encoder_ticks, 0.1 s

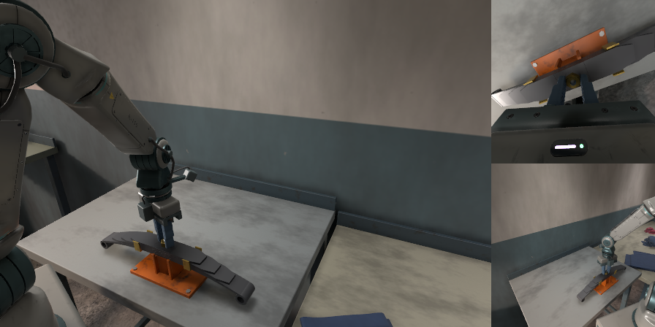R joints 57 20 70 136 -30 41 -144, 387 29 105, 0 -1 -100, -1 -100 1, 25. Torso joints 518. Base. Camera 111 -562 575, 62 67 -41, 72 -69 -3
2694,2272,2843,3593,1706,2518,408,25,518,0,0,2048

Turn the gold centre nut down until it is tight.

2642,2229,2769,3595,1775,2490,632,0,518,0,0,2048
